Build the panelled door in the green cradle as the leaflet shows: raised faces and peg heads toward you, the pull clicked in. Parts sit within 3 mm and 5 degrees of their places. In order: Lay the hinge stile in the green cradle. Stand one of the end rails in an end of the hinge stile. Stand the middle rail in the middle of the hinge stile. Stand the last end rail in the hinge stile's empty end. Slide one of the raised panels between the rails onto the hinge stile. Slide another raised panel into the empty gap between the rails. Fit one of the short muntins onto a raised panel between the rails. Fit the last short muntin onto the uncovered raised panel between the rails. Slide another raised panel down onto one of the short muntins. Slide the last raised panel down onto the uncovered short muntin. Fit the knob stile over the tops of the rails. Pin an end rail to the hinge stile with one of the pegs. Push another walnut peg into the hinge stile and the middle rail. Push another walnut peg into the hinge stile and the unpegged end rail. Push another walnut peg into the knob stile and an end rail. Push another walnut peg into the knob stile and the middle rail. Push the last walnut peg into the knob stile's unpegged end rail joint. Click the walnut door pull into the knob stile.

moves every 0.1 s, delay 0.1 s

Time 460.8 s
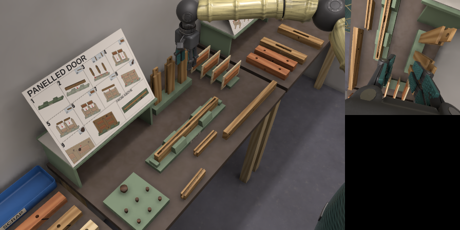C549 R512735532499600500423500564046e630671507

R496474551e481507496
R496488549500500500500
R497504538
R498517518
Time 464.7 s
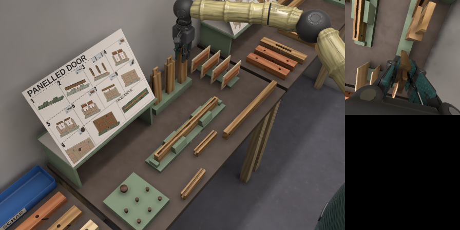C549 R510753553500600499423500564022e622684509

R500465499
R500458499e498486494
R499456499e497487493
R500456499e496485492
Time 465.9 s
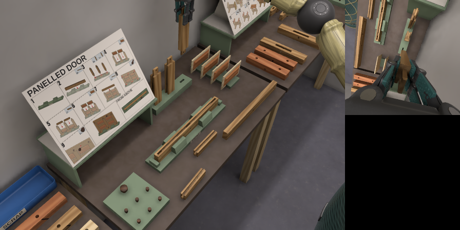C549 R510703553500600499423500564022e616667499

R499486457
R499502447
R498515443e523491505
R498520442e518495505
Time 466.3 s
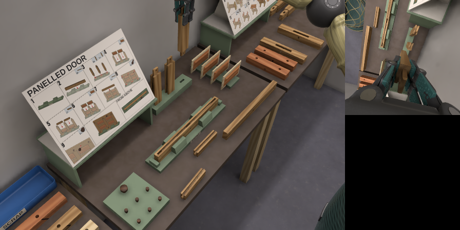C549 R509696536500600501423500564022e622659497

R497520442e513495503
R497520441e507495500
R494520441e501496498
R491522442e495497496
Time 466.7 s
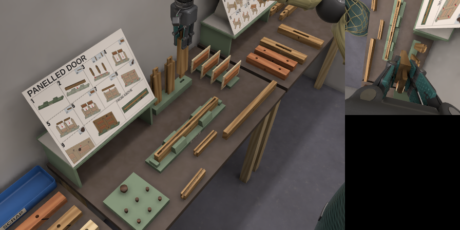C549 R508705511500600500423500564022e628656498

R488523444e490497494
R486523445e485499492
R483523445e480499489
R481524446e475500487
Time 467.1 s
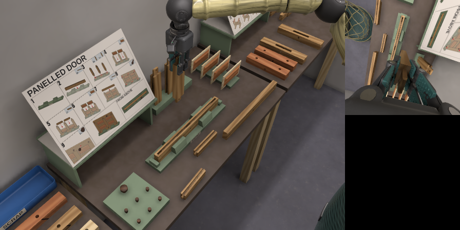C549 R503716483500600500423500564022e622654494

R479524447e472501486
R477524448e469502484
R476523450e468503482
R477523452e469505481
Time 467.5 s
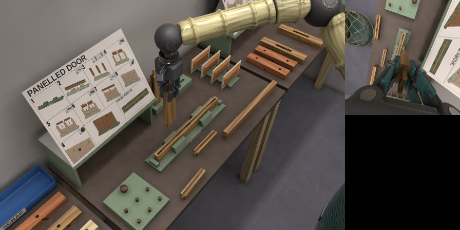C549 R494726461501600500423501564022e609655487

R482521461e475505485
R490519477e484506492
R496514490e492505498
R499508497e497503500
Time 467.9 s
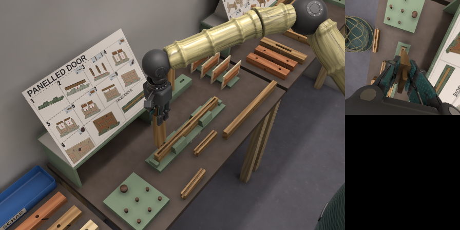C549 R487735447501600500423500564022e601657482

Re499501500
R500500499
hold
hold
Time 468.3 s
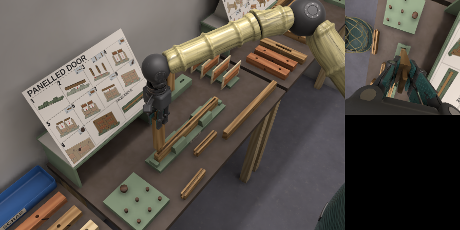C549 R487737446500600499423500564022e600658482

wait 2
R500501499
R500503499
R500504499500500499500
R500504500
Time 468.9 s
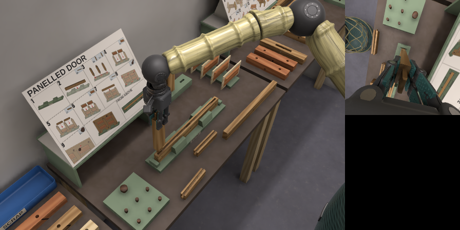C549 R487738446500600499423501564022e600658482

R500505500
R500505500
R500505499
R500505499
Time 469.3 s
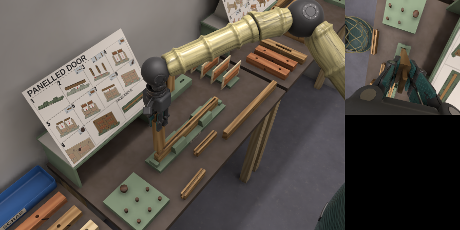C549 R487740446501600499423501564022e600659482

R500505500
R500504500
R500504500
R500505499
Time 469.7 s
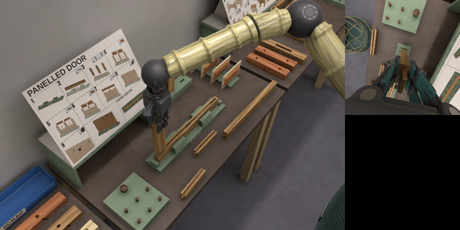C549 R487742446501600499423501564022e599659482

R500505499
R500504500
R501504500
R501504500e499504503
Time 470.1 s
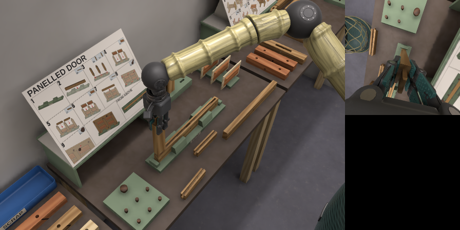C549 R487744446501600499423501564022e599660483

R500504500e499505503
R500505500
R500504499
hold
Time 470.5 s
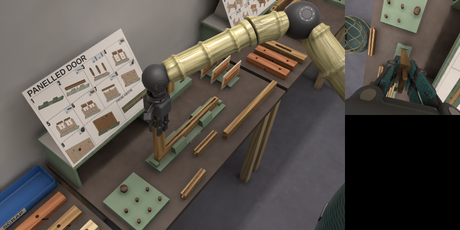C549 R487747446501600499423501564022e598662484

hold
hold
R500501500500499500524
hold
hold
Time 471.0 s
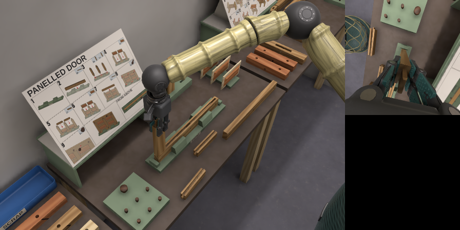C549 R487747446501600500423501563022e598661483

hold
R500497499
R500485499
R500470500
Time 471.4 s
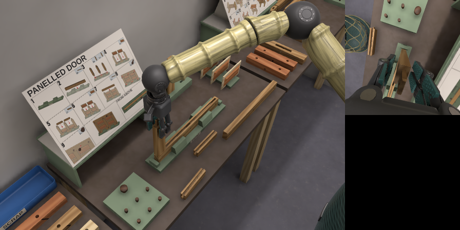C549 R487746446501600500422501563046e599660483

R500455503e508485496
R500450510500501500500e509486497
R498463530e510494503
R496479550e509504509
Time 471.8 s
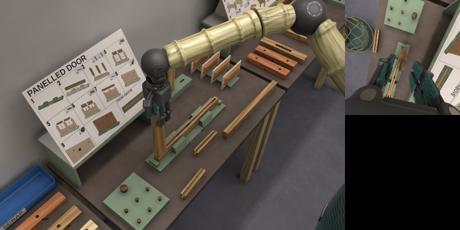C549 R487727450500600500423500564046e603655482

R495489561e507510512
R496491562e505510511
R496489559e503510509
R496488559e500511508
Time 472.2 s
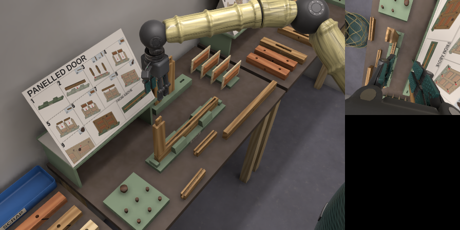C549 R485722472501600499423501564046e605658486

R496490560
R495492561
R495496560501499501500
R496505556e489519504
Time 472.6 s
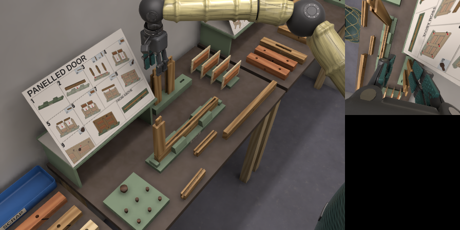C549 R483717498501600499423501564046e603663488

R497524544e491523507
R497540530e495523509
R498538515e499517508
R499526504e501510506
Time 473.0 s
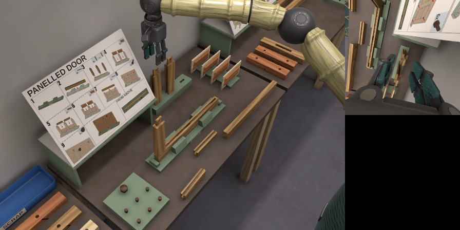C549 R482726518500600499422501563046e599673491

R501513498e502505504
R500505499
R500502500
hold
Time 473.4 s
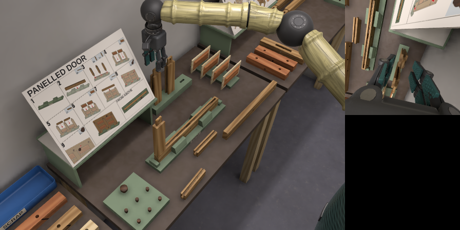C549 R482734519500600499422500563046e600676493

hold
hold
R500509499500501500500
R500520500
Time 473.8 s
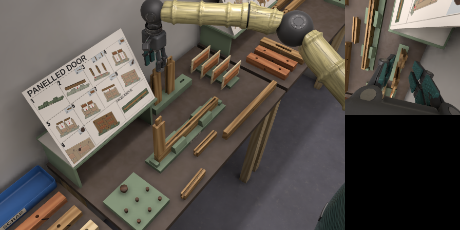C549 R482735519500600500423500563046e600676493

R500526500
R500525500
R500525499
R500524499e501511505
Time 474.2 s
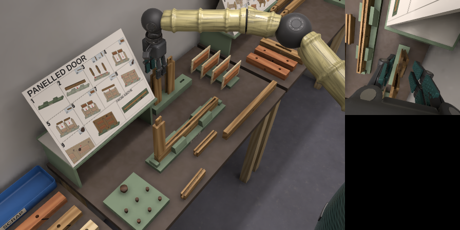C549 R482745519500600500423500564046e600679494

R500519500e501509504
R500512500e501506503
R500506499
R500503499
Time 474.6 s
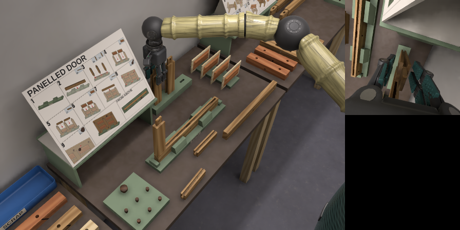C549 R482753519500600499423500564046e600682496

hold
hold
hold
R500499499501500500460
R500500499501500500460
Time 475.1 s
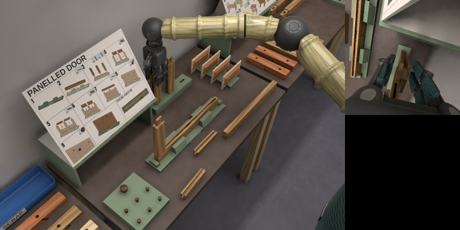C549 R482753519500600499423500564046e600683496

R500500499500500500460
hold
hold
hold
R500492500
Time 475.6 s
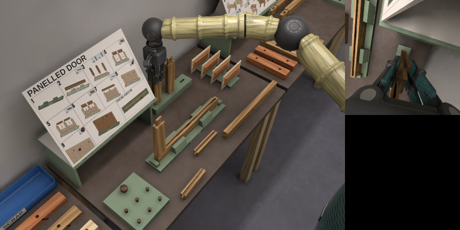C549 R482753519500600500423500564022e600683496

R500478500
R505469493
R515470482e519480504
R527476470e532477510
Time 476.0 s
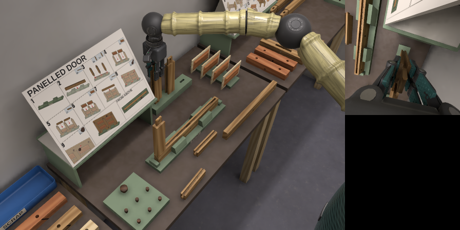C549 R482746518500600500423500564022e601679495

R536483461e539475512
R540487455e541475510
R541489453e539477508
R540489454e536480506
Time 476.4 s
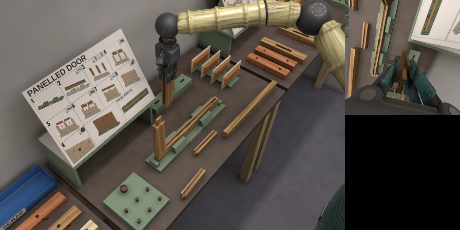C549 R497738502499600501423499564022e617668500

R539489456e532482504
R532495464e525488503
R520503477e514496503
R510508489
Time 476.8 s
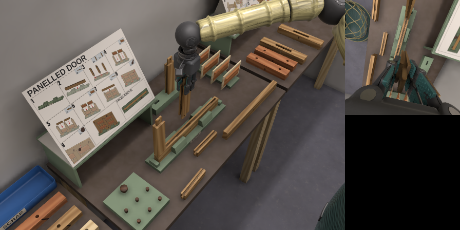C549 R514735483499600501423499564022e632660502

R504506496
R502502498
hold
R500500499
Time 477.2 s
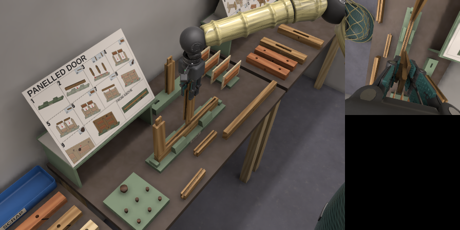C549 R516737481500600500423500564022e633660502

hold
hold
hold
hold
R499501500500500499500
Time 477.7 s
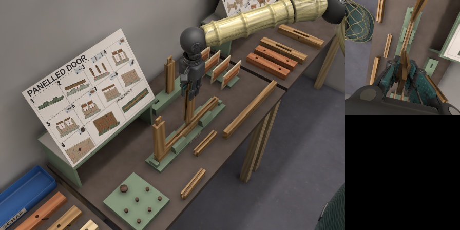C549 R516737481500600500423500564022e633660502

R499504500499500498500
R499506500
R500506499
R500504499
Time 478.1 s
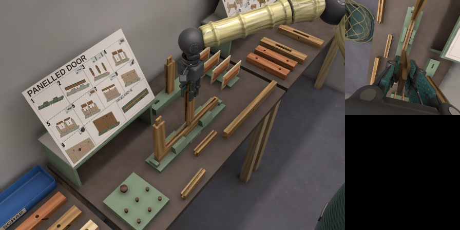C549 R515739481502600499423502564022e632661502

R500504499
R500505499
R500506500
R500505500
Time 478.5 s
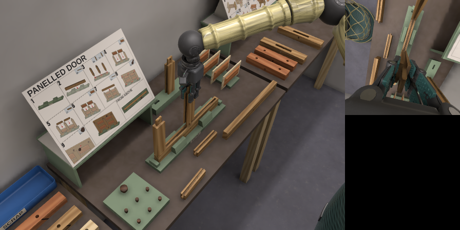C549 R515741481502600499423502564022e631662503

R500504499
R500504499
R500505499
R500505500
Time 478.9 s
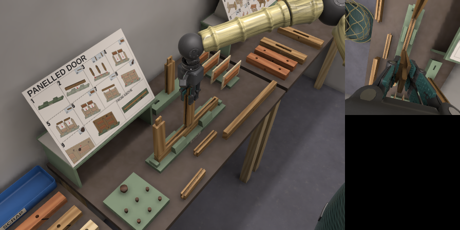C549 R515743481502600499423502564022e631662503

R500505500
R500505500
R500504499
R500502499
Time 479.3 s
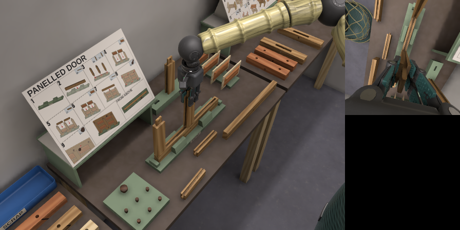C549 R515746481502600499423502564022e631663503

hold
hold
R500501500500500500524
Re499504502
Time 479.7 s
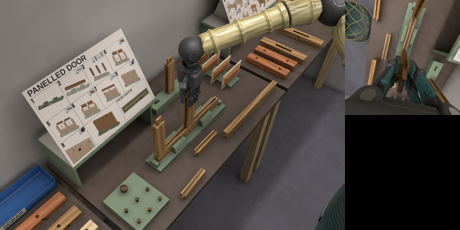C549 R515746481502600499423502564022e631663503

hold
hold
R500491499
R500476499
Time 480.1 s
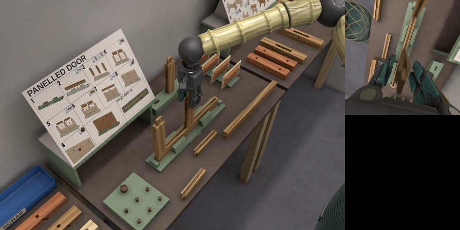C549 R515747481502600499423502564046e631664504

R499459501e505486494
R498446503e506484492
R494454516e502489494
R487475537e494501498
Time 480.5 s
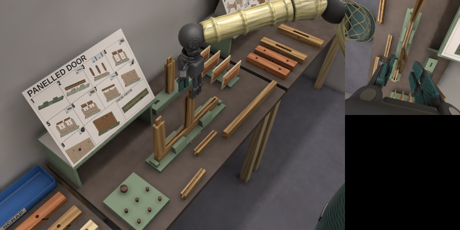C549 R515731482502600499423502564046e633658501

R481497554500500500500e487511502
R478508561e482517503
R478510560501499501500e479519503
R479510559e477520501
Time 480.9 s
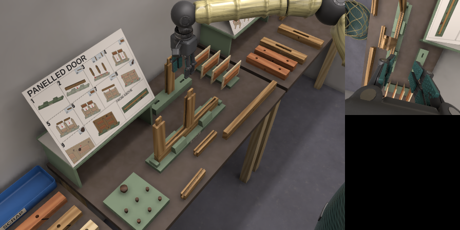C549 R508725502501600498423502564046e628662501

R480510559e474521499
R480510558e471523497
R483512546
R489515528
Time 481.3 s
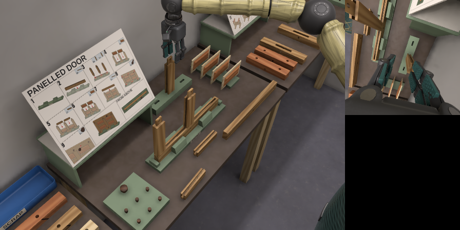C549 R499729528501600498422502563046e616671501

R495513513
R499507505
R500503502
hold
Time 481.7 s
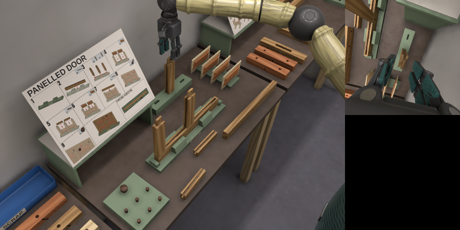C549 R496734536501600499422501563046e611676500

hold
hold
R500509500501500501500
R499519500
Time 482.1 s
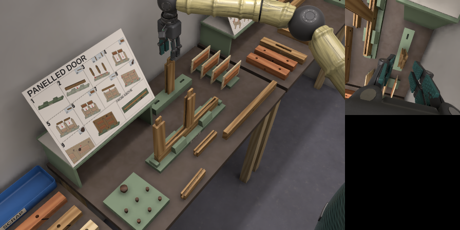C549 R496735536500600500422500563046e612676501

R499525500
R499526500e502512505
R500525500e502513506
R500524499
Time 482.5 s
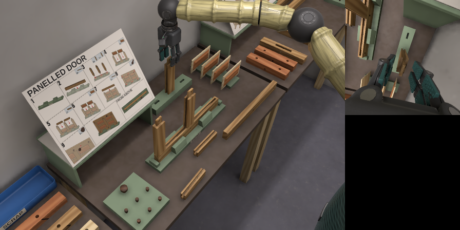C549 R496745536500600500422499563046e612681503

R500519499
R500512499
R500505499
R500502499
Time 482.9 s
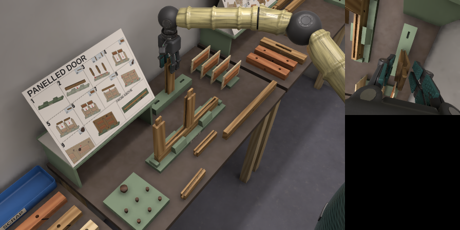C549 R496753536500600500422500563046e612683504

R500501500
hold
hold
hold
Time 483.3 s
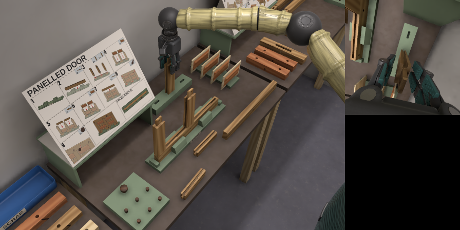C549 R496753536500600500422499563046e612683504

R500499499500500500460
R500499499500500500460
R500500499500500500460
hold
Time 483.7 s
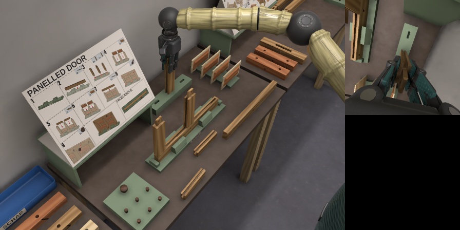C549 R496753536500600500422499563022e612683504

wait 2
R500492500
R500478500
R508468496
R523469489e527481507
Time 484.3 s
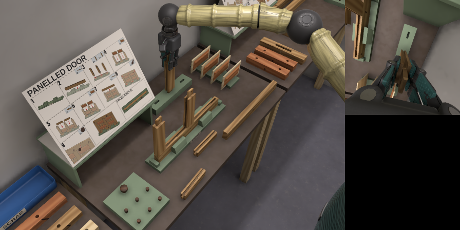C549 R497746536500600500422499563022e614679503

R539477483e545481513
R551484479e556480515
R556488476e561484515
R558489475e560488513
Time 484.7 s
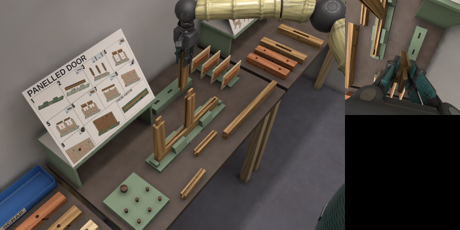C549 R517738528499600501422498563022e637670509

R558490475498500498500e558491509
R556490476e555494507
R545495480e544498505
R529503487499501499500e528502504
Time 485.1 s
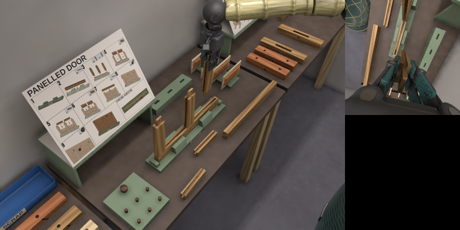C549 R538735519499600501422499563022e656668512

R514508493
R505506497
R502502499
hold
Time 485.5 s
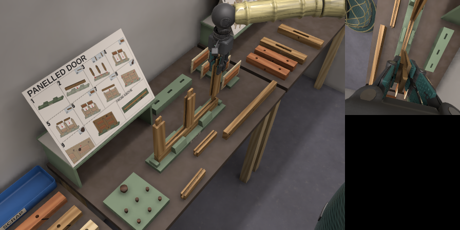C549 R544737516500600500423500564022e664668513

hold
R499500499
hold
hold
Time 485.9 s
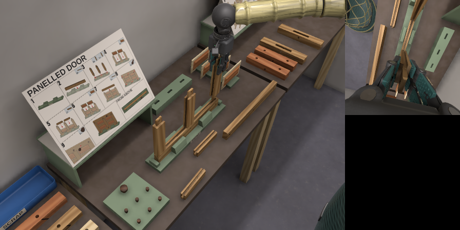C549 R544737516500600500423501564022e664669513

hold
R500500499
R500503499
R500505499
R500505500
R500504500
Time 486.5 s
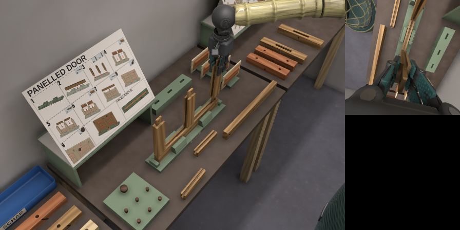C549 R544739516500600500423501564022e664669514

R500504499
R500504499
R500505499
R500505499
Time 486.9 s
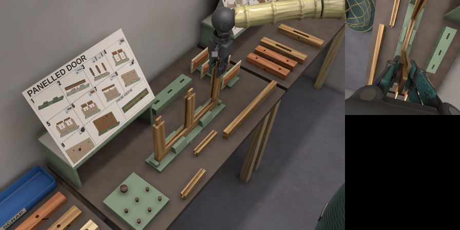C549 R544741516500600500423501564022e664670514

R500504499
R499504500
R499505500
R500505499
